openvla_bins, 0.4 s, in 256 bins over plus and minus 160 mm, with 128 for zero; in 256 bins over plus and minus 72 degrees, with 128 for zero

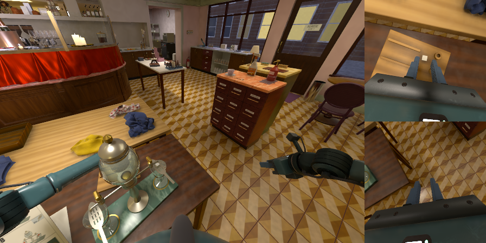R 348 174 513, -15 32 94, 97 -15 21, 26. L -354 222 723, -26 43 86, 86 -31 41, 30. Base. Head 0 36. Camera 1440, 0 -81 -59

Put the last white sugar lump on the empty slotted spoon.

128 128 128 128 128 128 60 128 131 131 128 128 128 69 128 128 128 128 128
